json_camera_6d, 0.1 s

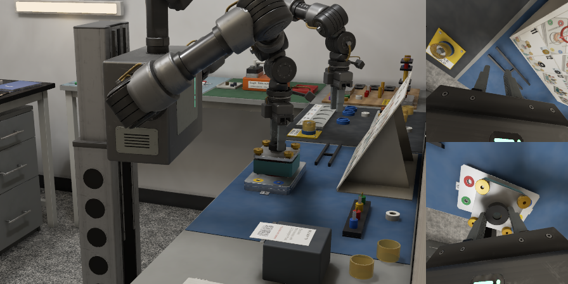R 178 4 1657, 0 96 28, 22 27 -94, 47. L 400 -114 1942, 0 96 28, 24 27 -93, 32. Base. Camera 566, 0 -96 -28
{"right": {"position": [0.178, 0.004, 1.657], "rotation": [0.975, -0.061, 0.214, 0.223, 0.274, -0.936], "gripper": 0.047}, "left": {"position": [0.400, -0.114, 1.942], "rotation": [0.970, -0.069, 0.235, 0.245, 0.268, -0.932], "gripper": 0.032}, "base": [0.000, 0.000, 0.000]}

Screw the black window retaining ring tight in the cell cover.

{"right": {"position": [0.178, 0.003, 1.656], "rotation": [0.996, -0.025, 0.087, 0.091, 0.280, -0.956], "gripper": 0.041}, "left": {"position": [0.400, -0.114, 1.942], "rotation": [0.970, -0.070, 0.235, 0.245, 0.269, -0.931], "gripper": 0.032}, "base": [0.000, 0.000, 0.000]}
